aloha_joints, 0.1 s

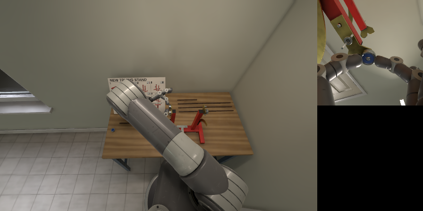R joints -63 67 -11 86 -90 130 47, 454 210 302, 19 -98 -1, 85 16 50, 20, tips 0 -26 160, 30 95 176, 0 18 161, -30 94 176. Torso joints 974. Base. Camera 10 171 980, 54 12 -83, 22 -98 0
[-1.091, 1.161, -0.189, 1.496, -1.577, 2.272, 0.815, 0.13, 0.000, -0.026, 0.160, 0.030, 0.095, 0.176, 0.000, 0.018, 0.161, -0.030, 0.094, 0.176, 0.974, 0.000, 0.000, 0.000]

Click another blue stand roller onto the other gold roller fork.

[-1.092, 1.160, -0.189, 1.496, -1.578, 2.273, 0.813, 0.04, 0.000, -0.013, 0.152, 0.030, 0.095, 0.176, 0.000, 0.000, 0.151, -0.030, 0.095, 0.176, 0.974, 0.000, 0.000, 0.000]
